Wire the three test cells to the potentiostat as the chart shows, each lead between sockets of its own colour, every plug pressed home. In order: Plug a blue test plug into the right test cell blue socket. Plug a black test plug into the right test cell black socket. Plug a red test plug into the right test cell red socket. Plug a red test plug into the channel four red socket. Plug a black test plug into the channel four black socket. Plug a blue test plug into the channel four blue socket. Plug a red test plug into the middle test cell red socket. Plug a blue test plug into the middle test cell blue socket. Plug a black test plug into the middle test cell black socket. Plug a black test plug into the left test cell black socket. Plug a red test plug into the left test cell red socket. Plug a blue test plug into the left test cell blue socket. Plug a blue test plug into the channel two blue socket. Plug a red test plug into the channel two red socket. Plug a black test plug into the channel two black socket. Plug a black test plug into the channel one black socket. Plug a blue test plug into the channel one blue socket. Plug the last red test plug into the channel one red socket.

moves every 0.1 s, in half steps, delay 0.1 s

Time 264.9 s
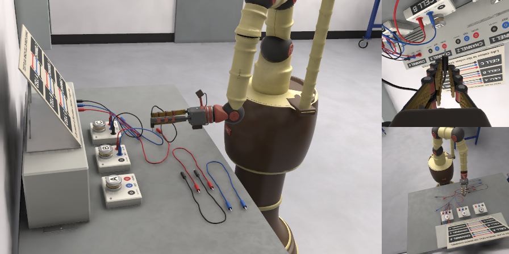C529 R481684596401515496500479402011e565570619

R428548476536484512500
R430550475519492507500
R436554476505498504500
R449556482502502501500
R464554488
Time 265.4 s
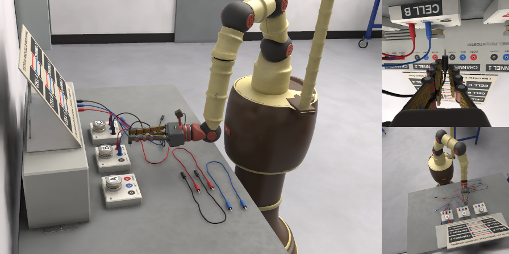C529 R463699588401509490510501400011e548589614

R478544496
R485530500
R493514502
hold
hold
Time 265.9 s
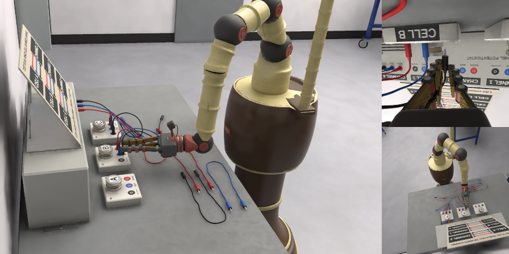C529 R458708587401509491509502400011e543600611

hold
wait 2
R499498504
hold
R501496504
hold
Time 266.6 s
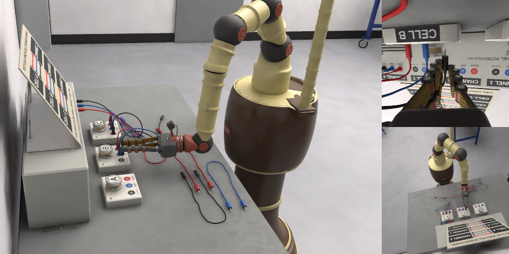C529 R458708587401509491509502400011e543600611

hold
R499498502503500505500
R498498501506500510500
hold
hold
hold
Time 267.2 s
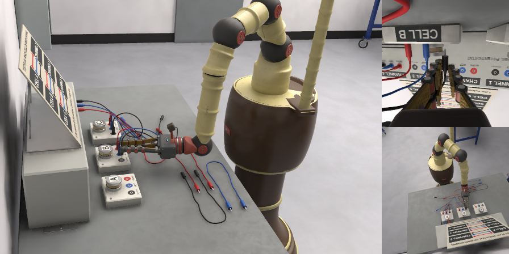C529 R457709587401506491509505401011e542603611

hold
hold
R501498502
R501502502499500502500
R501506502501500502500
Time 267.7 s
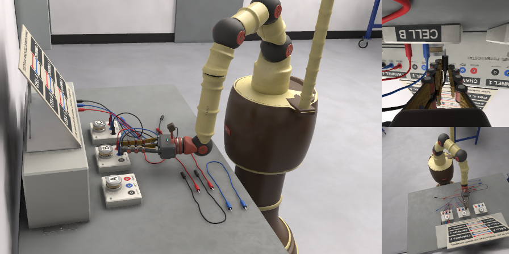C529 R457709587401505491509504401011e542603611

R501508502
R502506501
R504506501
R503506503
R503508503
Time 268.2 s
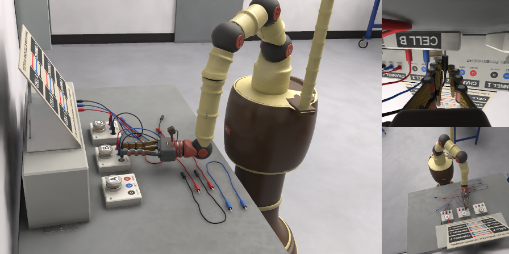C529 R457712587400504491509505401011e542606610

R503510505
R505512504
R505512504
R503512503
R505514505
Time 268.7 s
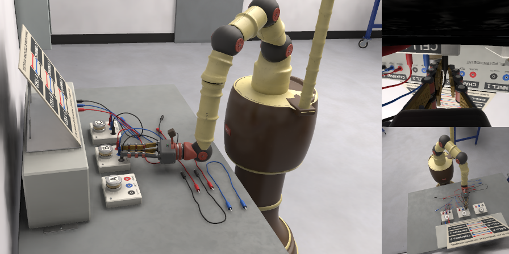C529 R458713587400503491509505401011e541609609

R505518505
R503522505
R499498502500500500500
R503496503501500496500
hold
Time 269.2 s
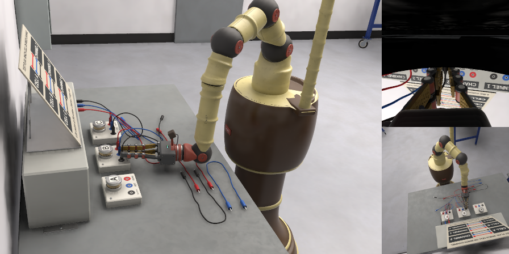C529 R457714587400502491509505401011e541611609

R505494504
hold
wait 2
R507498504501500498500
R507500504
R507502504
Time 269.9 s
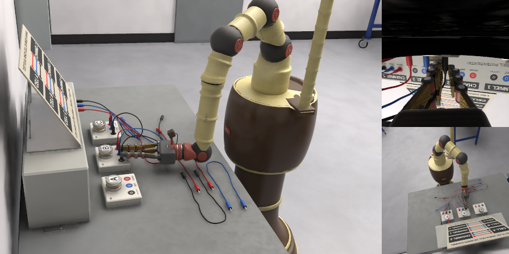C529 R457714587400504491509505401011e541609609

hold
hold
R505510505
R504516507
hold
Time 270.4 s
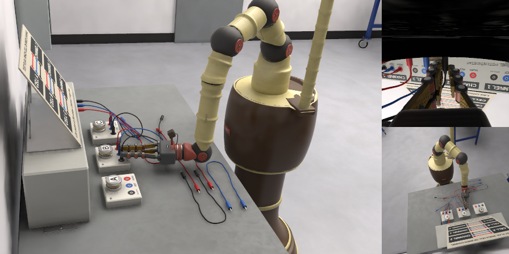C529 R457714587400503491509505401011e541610609

R502516507
R504518507
R505518505
hold
R505510504
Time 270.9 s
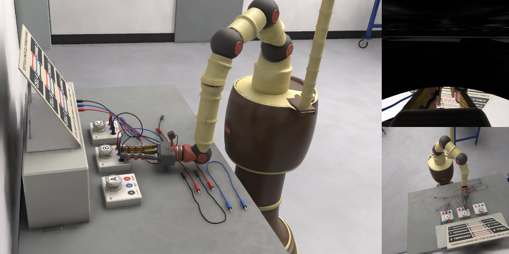C529 R457715587400502491509505401011e541611609

hold
R503510505
hold
R505510505
R505504505
R503496505
